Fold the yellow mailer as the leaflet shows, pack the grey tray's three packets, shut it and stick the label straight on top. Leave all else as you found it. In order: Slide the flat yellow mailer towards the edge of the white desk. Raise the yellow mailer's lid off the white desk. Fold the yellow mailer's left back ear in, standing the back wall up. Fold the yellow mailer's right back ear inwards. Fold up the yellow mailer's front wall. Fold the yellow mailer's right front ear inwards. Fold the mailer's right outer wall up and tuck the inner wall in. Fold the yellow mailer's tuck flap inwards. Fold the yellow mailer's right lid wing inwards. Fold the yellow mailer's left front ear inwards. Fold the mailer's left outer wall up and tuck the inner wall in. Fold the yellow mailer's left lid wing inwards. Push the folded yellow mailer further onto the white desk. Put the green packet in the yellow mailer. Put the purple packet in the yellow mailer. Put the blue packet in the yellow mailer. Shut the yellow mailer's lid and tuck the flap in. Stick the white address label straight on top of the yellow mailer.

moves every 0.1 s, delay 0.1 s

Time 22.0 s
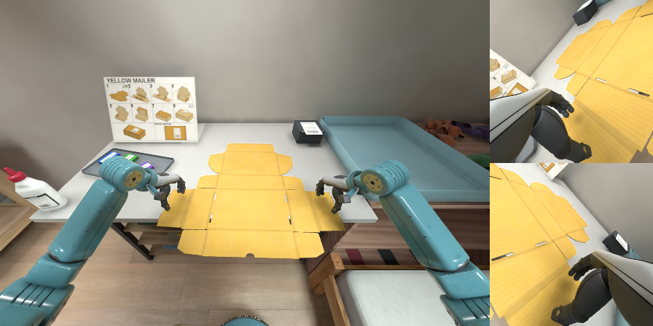C542 R574619328502599490478510597066t515506624i521587626m504587625e607597249 L440619331497599490474490404066t515494624i521413625m504412626e404599253 E500542

hold
hold
hold
hold
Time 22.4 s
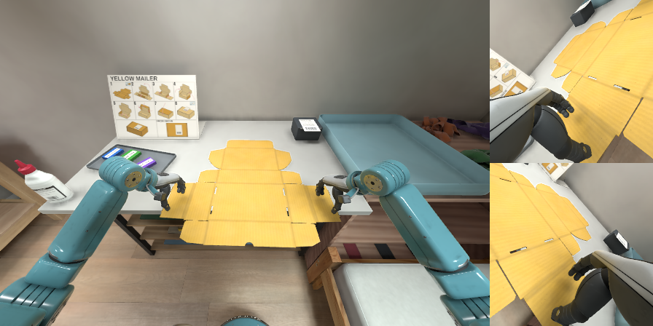C543 R574620328502599490478511597066t515506624i521587626m504587625e607596249 L441620330497599490474490404066t515494624i521413625m504412626e404599254 E500542

hold
hold
hold
R480498494506491499500 L501500510500492490500
